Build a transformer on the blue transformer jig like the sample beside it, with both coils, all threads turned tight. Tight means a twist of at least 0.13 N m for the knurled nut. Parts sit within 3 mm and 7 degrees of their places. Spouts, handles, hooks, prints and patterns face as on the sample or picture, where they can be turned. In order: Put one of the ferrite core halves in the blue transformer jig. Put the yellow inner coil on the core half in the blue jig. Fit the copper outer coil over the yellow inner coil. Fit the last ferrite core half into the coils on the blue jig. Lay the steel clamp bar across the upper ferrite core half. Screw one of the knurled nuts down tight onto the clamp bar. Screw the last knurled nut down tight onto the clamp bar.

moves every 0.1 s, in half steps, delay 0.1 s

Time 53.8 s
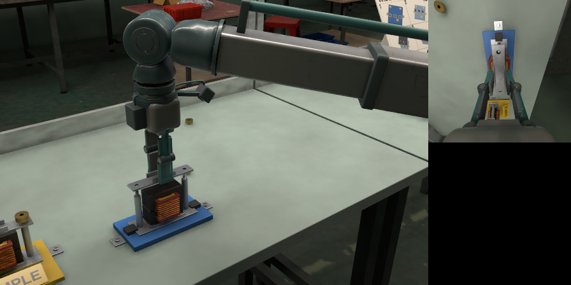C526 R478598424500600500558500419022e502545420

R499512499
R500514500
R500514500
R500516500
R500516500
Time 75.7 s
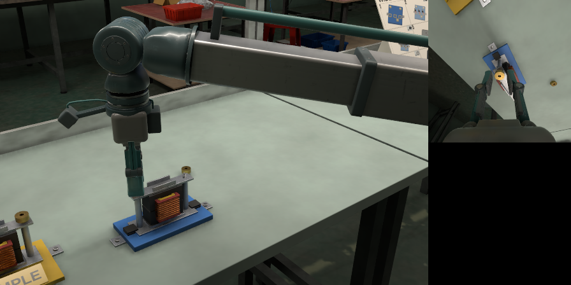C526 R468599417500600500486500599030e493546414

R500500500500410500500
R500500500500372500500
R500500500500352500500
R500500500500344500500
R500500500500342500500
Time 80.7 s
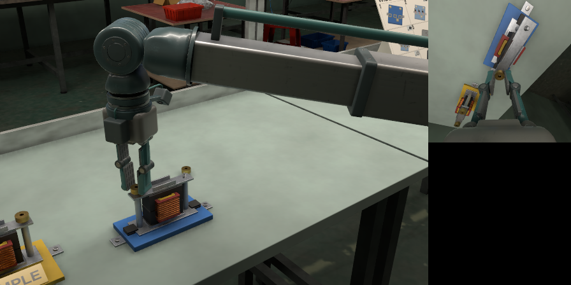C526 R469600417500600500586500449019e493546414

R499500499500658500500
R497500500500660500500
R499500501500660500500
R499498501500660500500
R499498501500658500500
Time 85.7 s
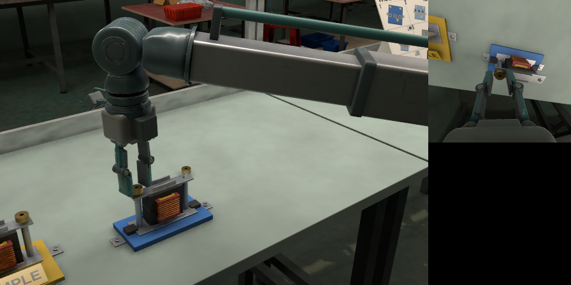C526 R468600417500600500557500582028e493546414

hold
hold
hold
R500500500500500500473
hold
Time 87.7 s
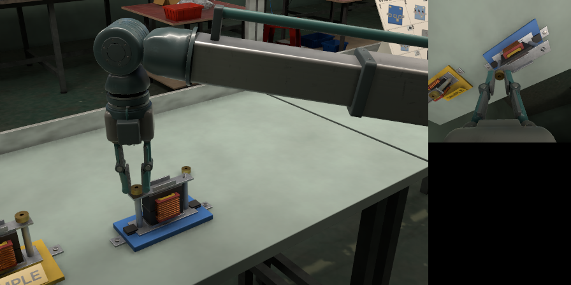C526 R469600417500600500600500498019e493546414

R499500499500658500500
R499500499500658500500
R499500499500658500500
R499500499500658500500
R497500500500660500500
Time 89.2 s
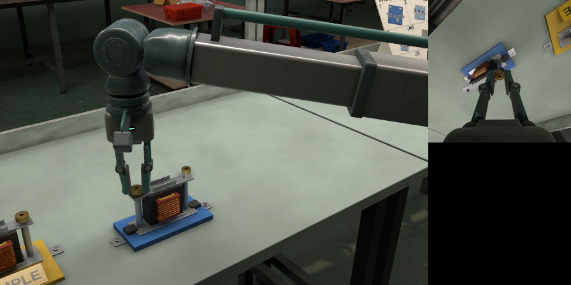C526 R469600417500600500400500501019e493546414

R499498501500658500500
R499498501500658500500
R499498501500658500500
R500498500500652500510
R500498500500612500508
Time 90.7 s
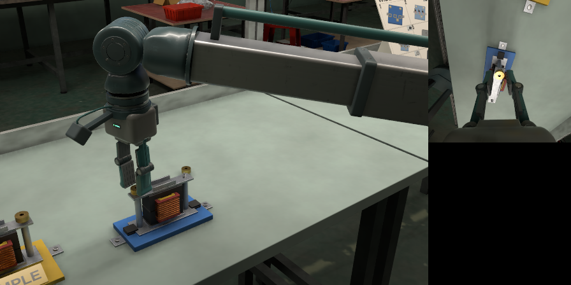C526 R468599417500600500417500555027e493546414

R500500500500342500500
R500500500500342500500
R500500500500342500500
R500500500500342500500
R500500500500342500500
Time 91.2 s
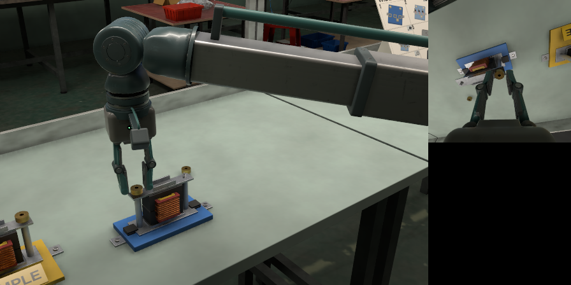C526 R468599417500600500410500456027e493546414

R500500500500340500500
R500500500500340500500
R500500500500342500500
R500500500500342500500
R500500500500342500500
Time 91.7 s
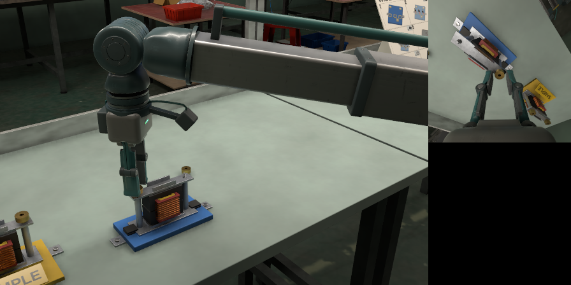C526 R468599417500600500493500400027e493546414

R500500500500342500500
R500500500500342500500
R500500500500342500500
R500500500500342500500
R500500500500342500500
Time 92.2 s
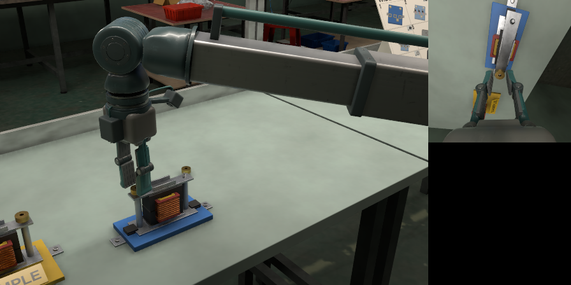C526 R468599417500600500583500444027e493546414

R500500500500342500500
R500500500500340500500
R500500500500340500500
R500500500500342500500
R500502500500342500500
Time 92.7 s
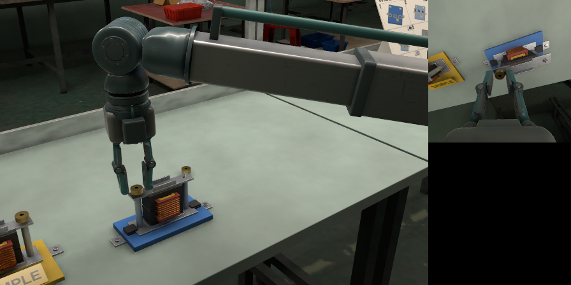C526 R468599417500600500590500544027e493546414

R500502500499350501500
R500502500499388501500
R500502500499432501500
R500502500500470500500
hold
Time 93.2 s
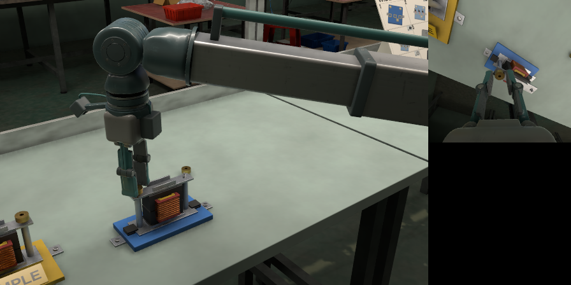C526 R468600417500600500533500594027e493546414

hold
R500500500500500500473
hold
hold
hold
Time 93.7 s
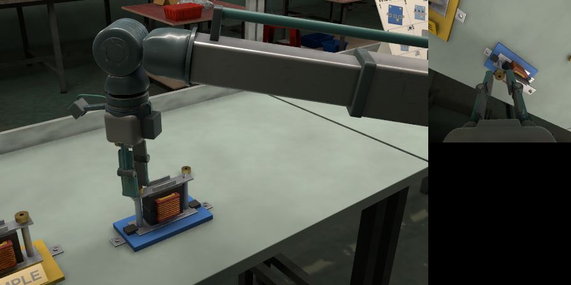C526 R468600417500600500531500595024e493546414

hold
hold
hold
hold
R500500500500546500500
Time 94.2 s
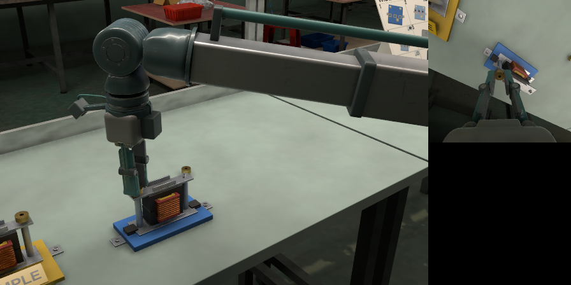C526 R468600417500600500531500595019e493546414

R500500500500594500500
R500500500500632500500
R500500500500650500500
R500500500500656500500
R500500500500464500500
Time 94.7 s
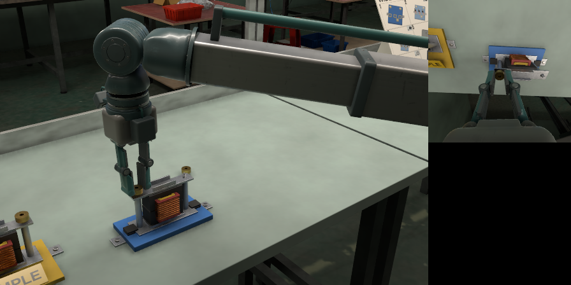C526 R469600417500600500582500558019e493546414

hold
hold
hold
hold
R500500500500500500500
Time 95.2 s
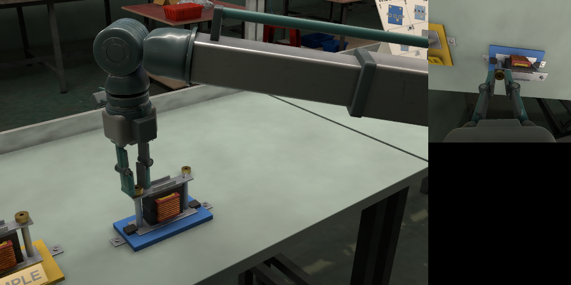C526 R469600417500600500570500571019e493546414

R500500500500530500500
R500500500500548500500
R500500500500556500500
R500500500500544500500
hold
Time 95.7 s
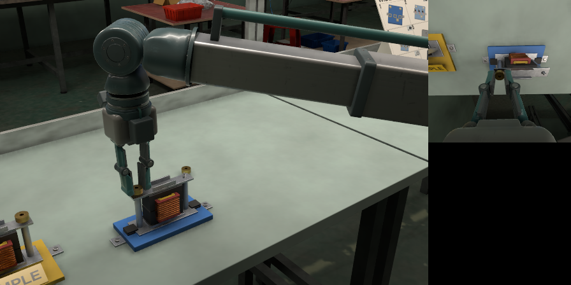C526 R469600417500600500582500557019e493546414

hold
hold
hold
hold
R500498500500504500510
R500496500500504500507
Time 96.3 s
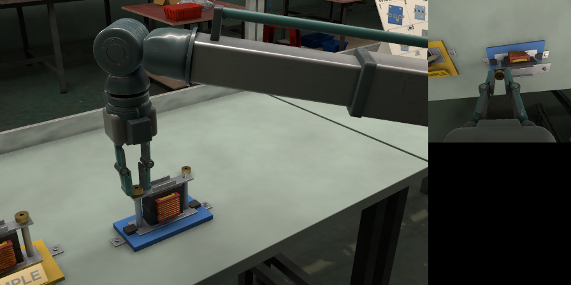C526 R469600417500600500586500551019e493546414

hold
hold
hold
hold
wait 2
R500484503500498500500
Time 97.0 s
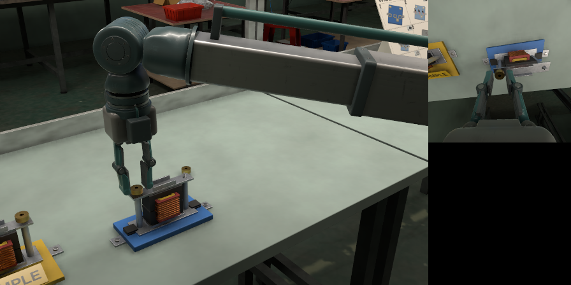C526 R469599417500600500587500550026e493546414

R503472511500498500511
R513466538500494500500
R523474568500490500500
R534492603500484500500
R541512624500478500500
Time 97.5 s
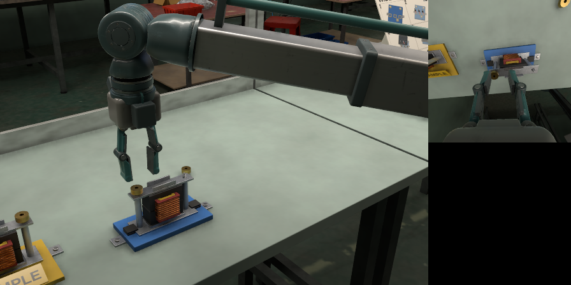C526 R470595423500600500585500553037e494542418

R547530638500474500500
R548540642500472500500
R548548642500472500500
R547552641500472500500
R545560634500474500500
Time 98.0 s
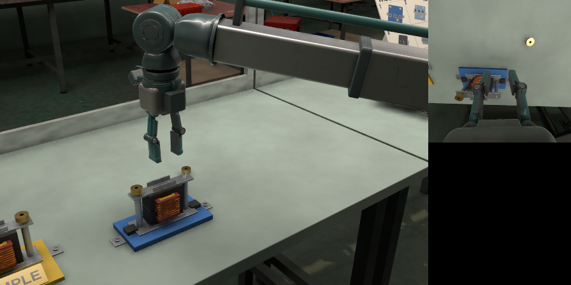C526 R479601449500600499575500566037e502546440

R541564621501478499500
R529562590503484500500
R519556558
R509540528
R506522511500498500500
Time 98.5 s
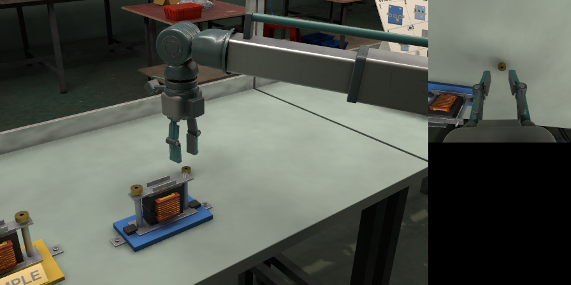C526 R485613468500600500566500575037e508557459

R501508504
hold
hold
hold
R500512500
R500524500
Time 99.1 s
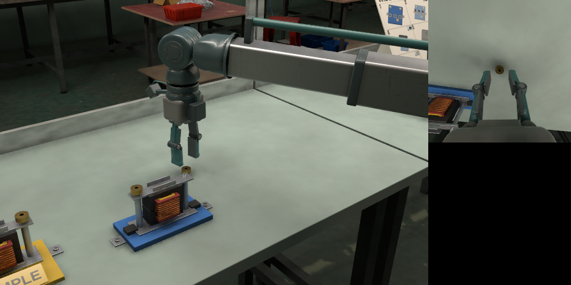C526 R486614469500600500566500575037e509559460

R500534500
R500536500
R500528500
hold
hold
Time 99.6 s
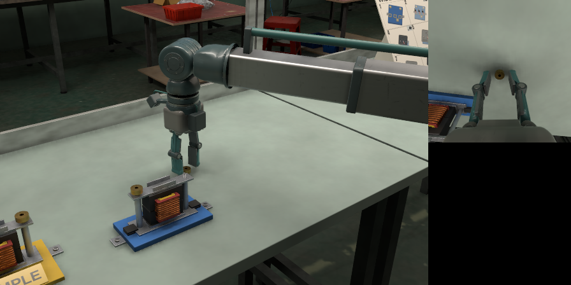C526 R486620469500600500566500575037e509564460

R500502500500500500463
hold
hold
hold
hold
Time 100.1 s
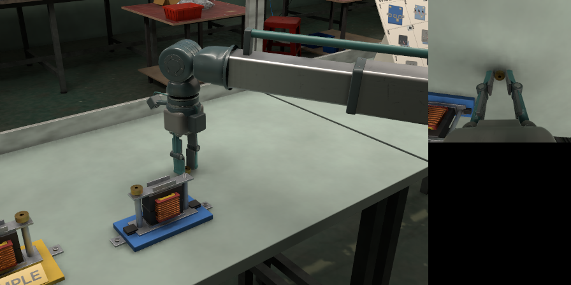C526 R486621469500600500566500575020e509565460

hold
hold
hold
R500484500
R500466494500498500500
R500440477500492500500
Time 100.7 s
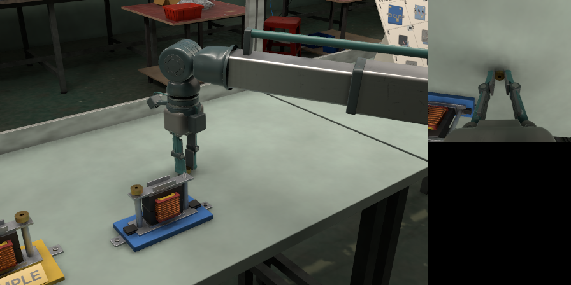C526 R486620469500600500566500575019e509564460

R502422455500486500500
R503414428500480500500
R505414407500476500500
R506420391500472500500
R506428383500470500500
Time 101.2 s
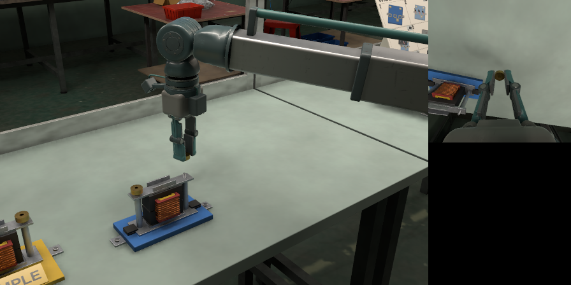C526 R486607460500600500559500581019e510552452

R506436380500470500500
R506444380500472500500
R505462395500476500500
R503482414499484499500
R502506443499490499500
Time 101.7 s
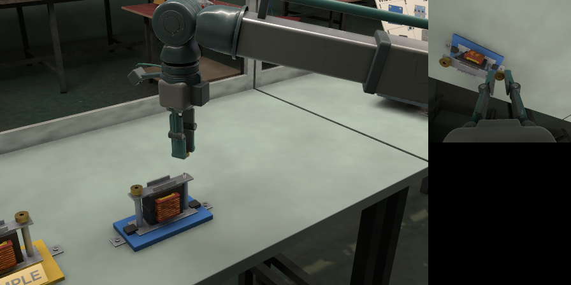C526 R487594438500600501543500590019e511542432

R501520467
R501522484
hold
hold
hold
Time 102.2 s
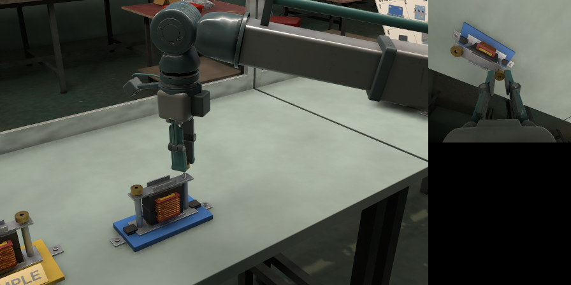C526 R487597430501600500539500592019e511544426

hold
hold
R501504501
R501508501
R500512503
R499514501
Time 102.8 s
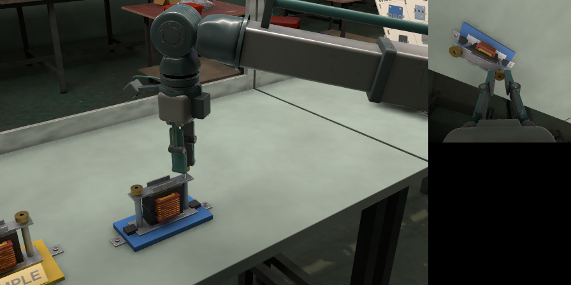C526 R488598430500600500539500592019e512544426

R500512500
R500512500
R500512500
R500510500
R500500500
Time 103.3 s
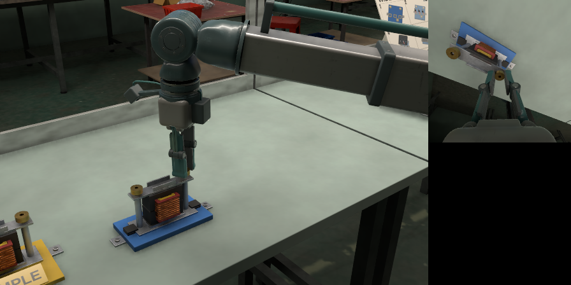C526 R488599430500600500539500592019e512546426

hold
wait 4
R500500500500546500500
R500502500500592500500
R500502500500632500500
R500502500500648500500
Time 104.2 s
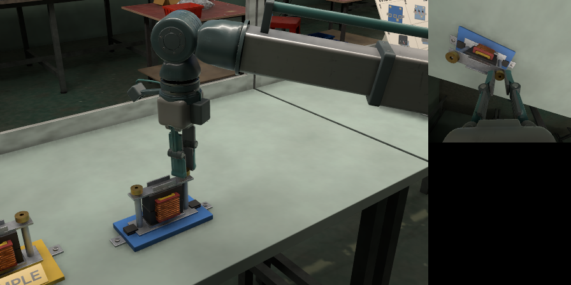C526 R488599430500600500554500584019e512546426

R500502500500654500500
R500502500500656500500
R500502500500658500500
R500502500500658500500
R500502500500658500500
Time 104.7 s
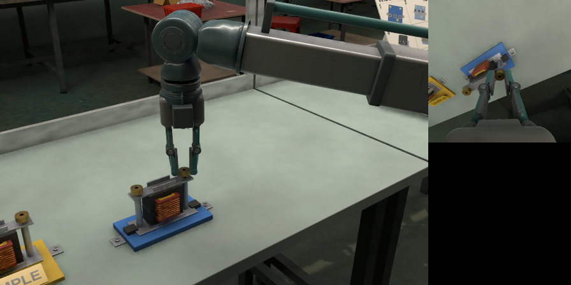C526 R488600431500600500600500501019e512546426

R500502500501658499500
R497502500501658499500
R497502500500658500500
R497502500500658500500
R499500501500660500500
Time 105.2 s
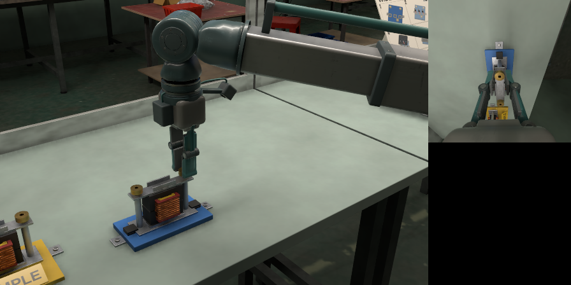C526 R488600430500600500551500414019e512546426

R499500501500660500500
R499500501500658500500
R499500501500658500500
R499500501500658500500
R499500501500658500500
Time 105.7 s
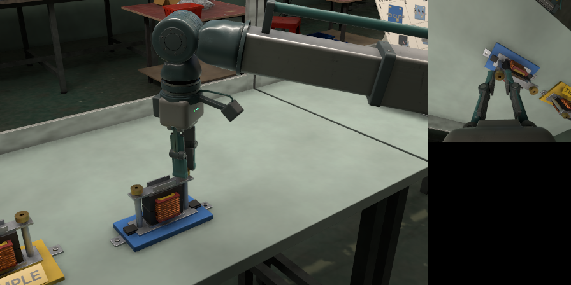C526 R488600430500600500451500413019e512546426

R499500501500658500500
R499500501500658500500
R499500501500660500500
R499500501500660500500
R499500501500658500500
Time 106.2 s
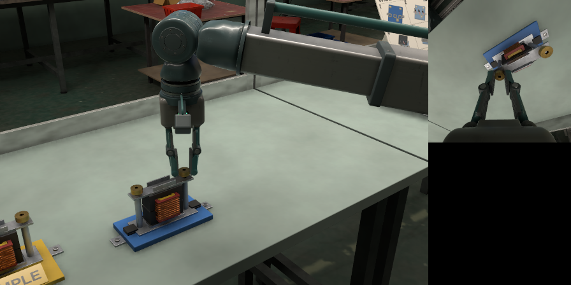C526 R488600430500600500400500498019e512546426

R499500501500658500500
R499500501500658500500
R499500501500658500500
R500500500500652500510
R500500500500612500508
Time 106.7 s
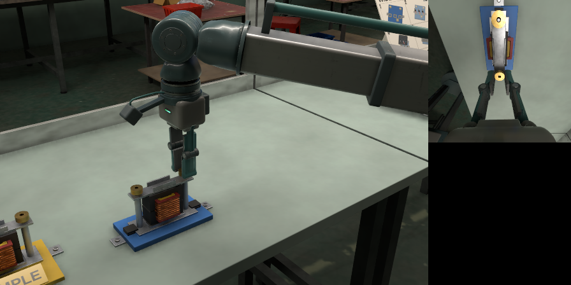C526 R488600430500600500448500586019e512546426

R500500500500568500500
hold
R500500500500502500500
R500500500500456500500
R500498500500408500500
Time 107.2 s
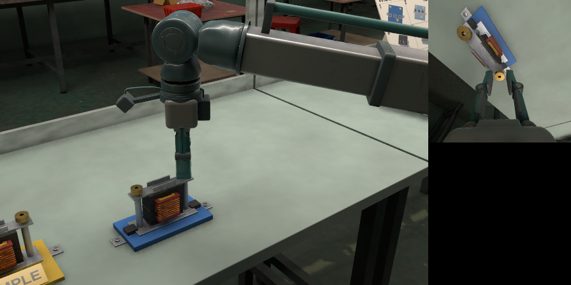C526 R488600430500600500495500600028e512546426

R500498500500370500500
R500498500500352500500
R500500500500346500500
R500500500500344500500
R500500500500342500500
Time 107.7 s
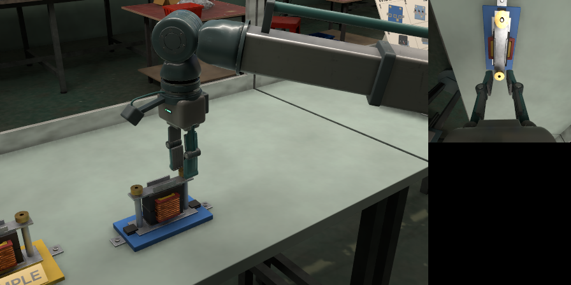C526 R487599430500600500428500569027e512546426

R500500500500342500500
R500500500500342500500
R500500500500342500500
R500500500500342500500
R500500500500340500500
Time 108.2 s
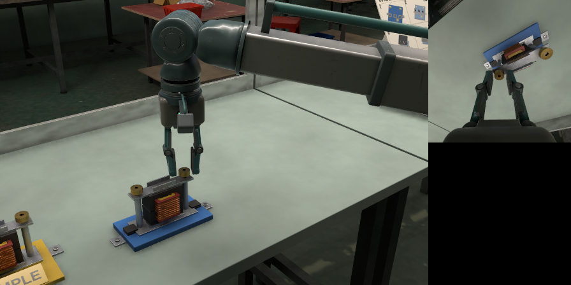C526 R488599430500600500404500473027e512546426

R500500500500340500500
R500500500500342500500
R500500500500342500500
R500500500500342500500
R500500500500342500500
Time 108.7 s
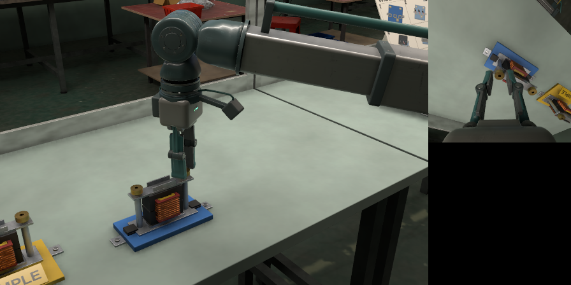C526 R488599430500600500475500403027e512546426

R500500500500342500500
R500500500500342500500
R500500500500342500500
R500500500500342500500
R500500500500342500500
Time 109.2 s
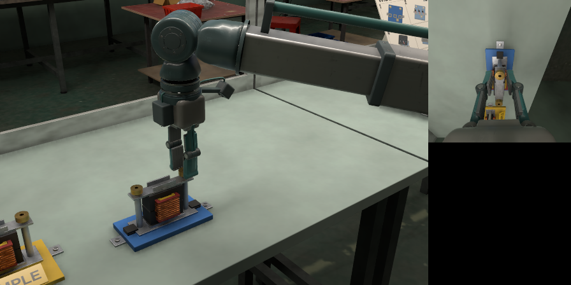C526 R487599430500600500571500430027e512546426

R500500500500340500500
R500500500500340500500
R500500500500342500500
R500500500500342500500
R500500500500342500500
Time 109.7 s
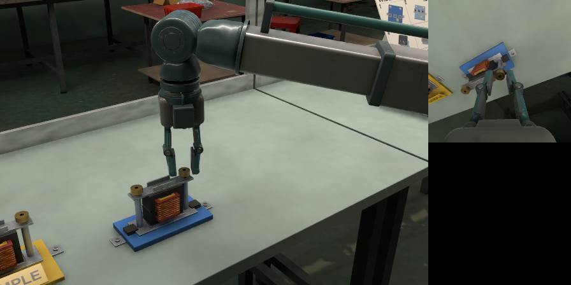C526 R487599430500600500596500527027e512546426

R500500500500348500500
R500500500500388500500
R500500500500434500500
hold
R500500500500490500473
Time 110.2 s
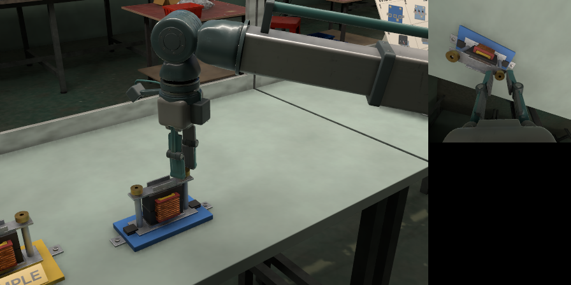C526 R487599430500600500542500591027e512546426

hold
hold
hold
hold
hold
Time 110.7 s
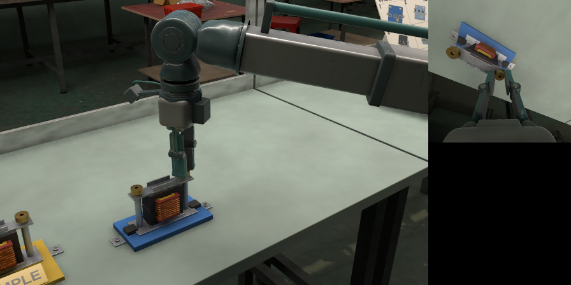C526 R487599430500600500538500593020e512546426

hold
hold
R500500500500546500500
R500500500500592500500
R500500500500632500500
R500500500500650500500
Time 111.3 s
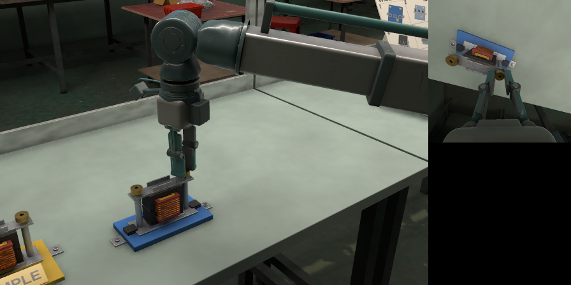C526 R487599431500600500560500580020e512546426

R500500500500656500500
R500500500500658500500
R500500500500658500500
R500500500500658500500
R499500499500658500500
